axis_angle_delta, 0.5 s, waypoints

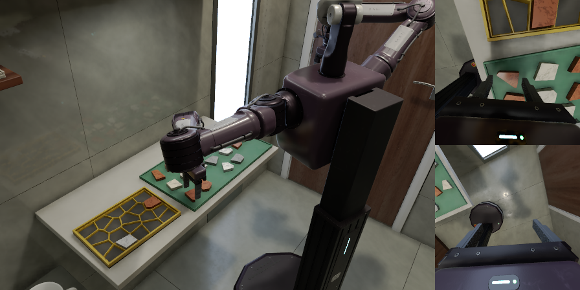R 355 -365 313, 0 0 -100, 0 -100 0, 110. L 264 366 46, 0 0 -100, 100 4 0, 64. Base. Camera -572 862 908, 67 -48 -56, -56 -82 3

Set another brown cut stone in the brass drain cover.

right position: 0.0 0.1 0.0; rotation: 0.86 -0.21 -0.46 0.1
left position: 0.1 0.0 -1.6; rotation: -0.12 -0.17 -0.98 0.7
base: 0.0 0.0 0.0
